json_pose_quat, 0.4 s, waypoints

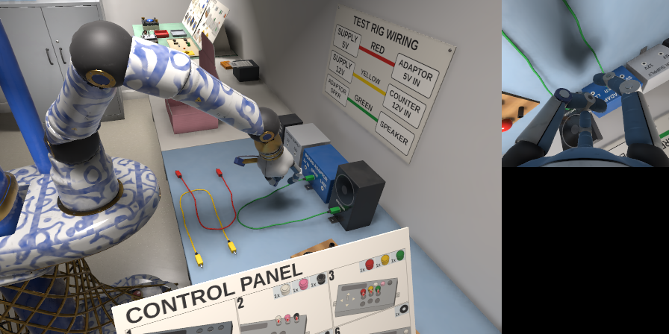R 554 -106 102, 37 25 -89, 72 53 45, 30, tips 0 24 114, 19 11 147, -20 11 146. Base. Camera 230 -736 669, 28 75 -60, 95 -32 4
{"arm": {"position": [0.554, -0.106, 0.102], "rotation": [0.111, 0.441, 0.867, 0.202], "gripper": 0.030, "thumb": [0.000, 0.024, 0.114], "index": [0.019, 0.011, 0.147], "middle": [-0.020, 0.011, 0.146]}, "base": [0.000, 0.000, 0.000]}

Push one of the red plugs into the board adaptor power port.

{"arm": {"position": [0.512, -0.042, 0.103], "rotation": [0.058, 0.240, 0.944, 0.217], "middle": [-0.019, 0.012, 0.146]}}
